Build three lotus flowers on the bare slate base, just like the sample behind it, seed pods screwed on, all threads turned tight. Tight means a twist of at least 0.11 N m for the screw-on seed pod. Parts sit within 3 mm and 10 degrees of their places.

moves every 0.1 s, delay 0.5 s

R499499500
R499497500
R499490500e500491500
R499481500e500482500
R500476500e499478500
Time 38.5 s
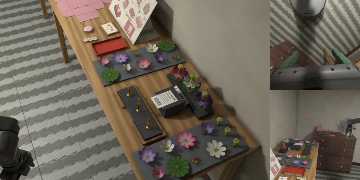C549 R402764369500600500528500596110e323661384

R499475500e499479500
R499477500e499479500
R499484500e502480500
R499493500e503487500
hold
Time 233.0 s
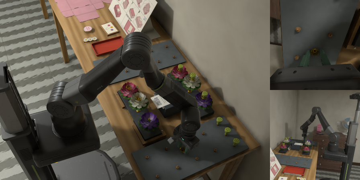C549 R559805425500600500436499577026e505674446

R498483501
R492476506500502500500
R485472511500505500500
R477469518500508500500
R471470523500509500500
R468472526500509500500
R466474526500509500500
R465476527500510501500
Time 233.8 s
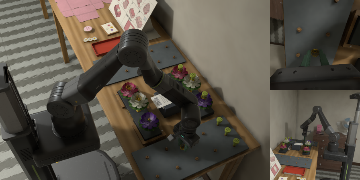C549 R558799425500600500437500578026e500670446

R464478528500510501500
R464482528500509500500
R464487528501509500500
R469497524501508500500
R476507518500506501500
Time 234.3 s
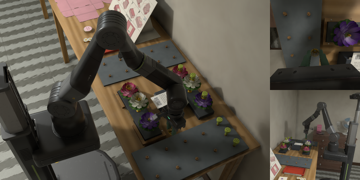C549 R542783437501600500451500587026e482656453

R487512510500504501500
R496512504
R499508501501501500500
hold
hold
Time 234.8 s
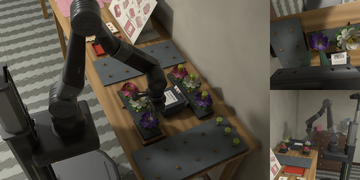C549 R525775451501600500466500594026e462648458

hold
hold
hold
R500500499
hold
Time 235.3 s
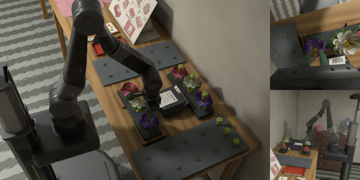C549 R520780455500600500471500596026e464648460

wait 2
R500502500
R500505500
R500505500
R499504500
hold
R499501500
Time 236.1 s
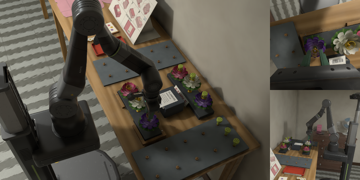C549 R520781454500600500471500596026e464648460

hold
hold
R499499500500500500510
R499499500500500500505
hold
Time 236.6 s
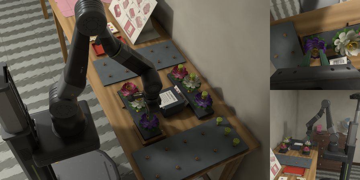C549 R520783454500600500471500596026e466649460

hold
hold
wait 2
R500497500
R500495500
hold
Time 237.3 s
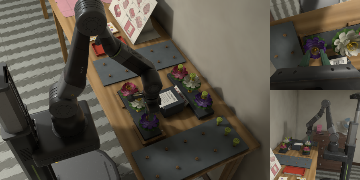C549 R520783454500600500471500596031e466649460

R499499500
hold
hold
R501492500500499500500
R506485500500497500509
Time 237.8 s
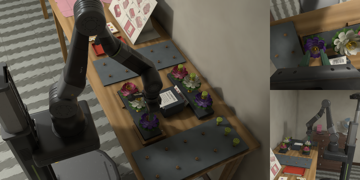C549 R521782454500600500471500596031e466649460

R518484501500491500500
R530487503500486500500
R538490504500483500500
R540492504500482499500
R540495503500482499500
R540497503500482500500
R540498503500482500500
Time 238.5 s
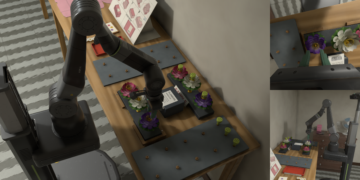C549 R523778454500600500467500594031e464648459

R540499503500482499500
R540500503500483499500
R540501503500483500500
R539502503500482500500
R539504504500482499500
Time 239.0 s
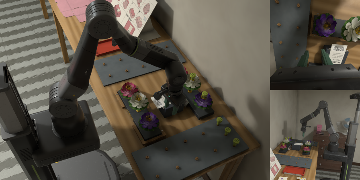C549 R546773457500600500435499576040e477654461

R539505504500482499500
R539507503500482499500
R539509503500483499500
R538512503500483499500
R536516503500482499500
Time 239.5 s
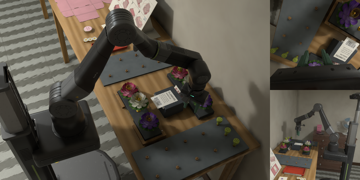C549 R569774458499600500413499550040e492664463

R533520503500482499500
R528524503500483500500
R521527502500485500500
R512523501500490499500
R504515501500495499500
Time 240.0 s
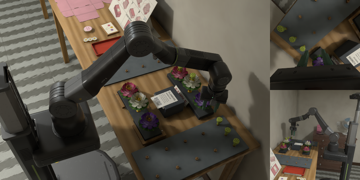C549 R591779460500600500402500518040e508679464

R500507500500498499500
R499502500
hold
hold
hold
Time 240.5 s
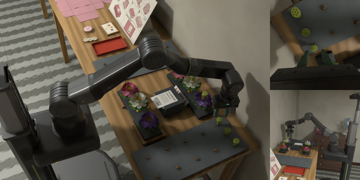C549 R605792462499600500401499489040e520695466

hold
hold
R498498501
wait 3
R500506498
R501513497
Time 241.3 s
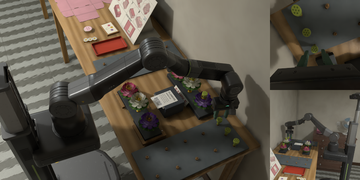C549 R605794462500600500401500488040e521696466

R501514498
R500511499
R499505500
R498501500
hold
R499499500500500500473
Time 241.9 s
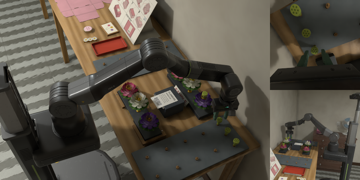C549 R605797461500600500401500488040e522698466

hold
hold
hold
hold
hold
